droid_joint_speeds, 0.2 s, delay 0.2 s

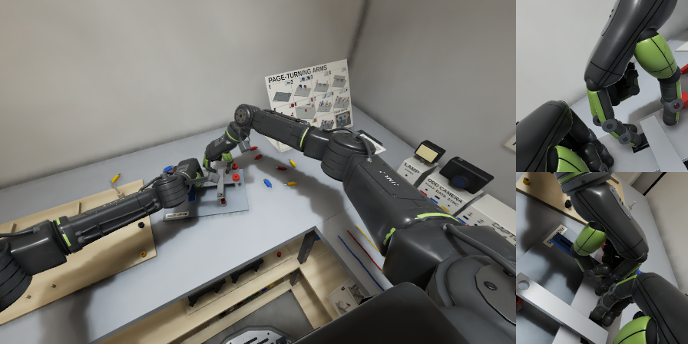R joints 73 25 -76 54 103 -62 -54, 608 -108 64, 0 0 -100, 28 96 0, 30, tips 15 24 125, 24 69 125, 7 70 125, -10 41 66, -22 39 60. L joints 72 17 -95 82 16 -47 90, 610 -42 53, 30 -26 -92, -93 15 -34, 0, tips 21 -44 81, 17 -48 125, 6 -43 74, -10 -40 67, -22 -39 60. Torso joints 404. Base. Head -23 46. Camera 95 -32 575, 64 -27 -72, -39 -92 0

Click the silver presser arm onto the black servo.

[-0.05, 0.17, -0.04, 0.42, -0.09, 0.10, 0.26, 0.68, 0.000, 0.000, 0.000, 0.000, 0.000, 0.000, 0.000, 0.000, 0.000, 0.000, 0.000, 0.000, 0.000, 0.000, 0.000, 0.00, 0.00, 0.00, 0.00, 0.00, 0.00, 0.00, 1.00, 0.000, 0.000, 0.000, 0.000, 0.000, 0.000, 0.000, 0.000, 0.000, 0.000, 0.000, 0.000, 0.000, 0.000, 0.000, 0.000, 0.000, 0.000, 0.00, 0.00, 0.00]
